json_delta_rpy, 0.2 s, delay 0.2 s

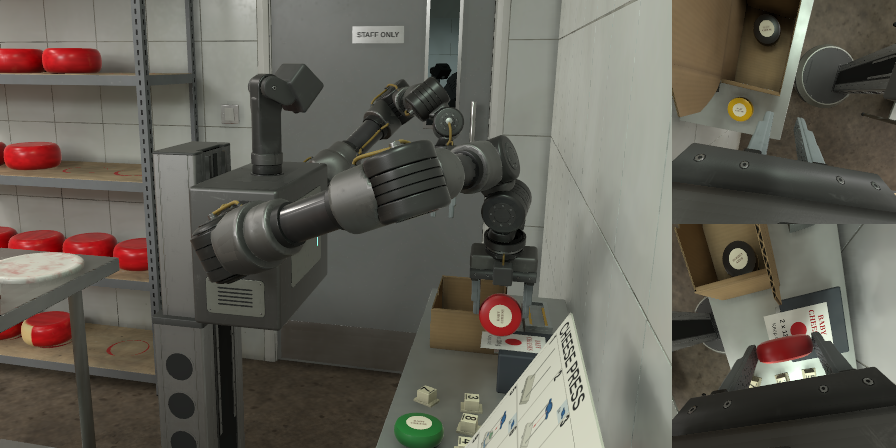R 529 -115 144, 1 27 -96, 100 -1 1, 74. L 388 260 230, 0 -26 -97, -100 0 0, 30. Base. Camera 511 -1280 571, -23 94 -24, 97 24 0

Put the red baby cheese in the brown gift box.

{"right": {"position": {"x": -33.4, "y": 30.3, "z": -3.1}, "grip": 0.60}}
